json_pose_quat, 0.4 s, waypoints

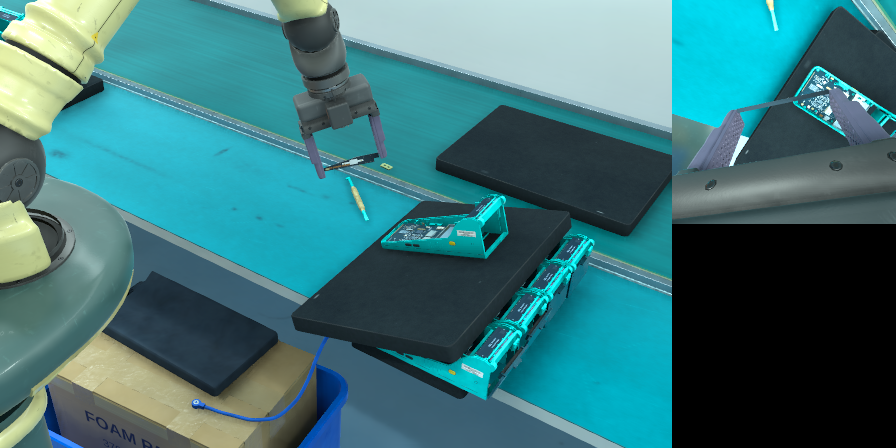R 600 -75 160, 13 -23 -96, 72 -65 25, 88. Camera -338 -719 836, 67 48 -57, 58 -81 0
{"arm": {"position": [0.600, -0.075, 0.160], "rotation": [0.131, 0.908, 0.398, 0.016], "gripper": 0.088}}

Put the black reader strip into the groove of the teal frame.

{"arm": {"position": [0.620, -0.130, 0.163], "rotation": [0.133, 0.959, 0.216, 0.125], "gripper": 0.086}}
